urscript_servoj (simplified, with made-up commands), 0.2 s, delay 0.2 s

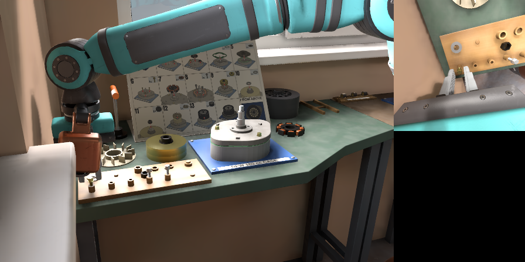R joints -5 28 78 0 74 -111, 921 77 50, 0 0 -100, -90 -44 0, 22. Base. Camera 611 690 396, 14 -92 -36, -99 -14 -1
servoj([-0.0877, 0.4903, 1.3536, 0.0052, 1.2964, -1.9394])
rq_move(204)
set_base([0.000, 0.000, 0.0000])

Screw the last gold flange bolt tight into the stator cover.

servoj([-0.0873, 0.4872, 1.3602, 0.0039, 1.2850, -1.9394])
rq_move(255)
set_base([0.000, 0.000, -0.0001])
